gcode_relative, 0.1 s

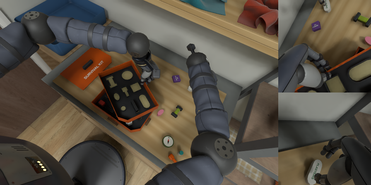R 730 -282 60, 0 0 -100, 66 -76 0, 45, tips 15 17 125, 24 77 126, 6 77 125, -10 41 66, -21 39 59. L 548 -64 113, -30 15 -94, -84 43 34, 0, tips 15 -39 124, 23 -53 125, 6 -54 125, -10 -43 56, -22 -41 51. Base. Camera 254 -207 642, 40 22 -89, 56 -83 4

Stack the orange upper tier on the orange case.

T2 G91 G1 X-3.3 Y4.3 Z-0.7 A0.0 B0.1 C4.0 S0.4
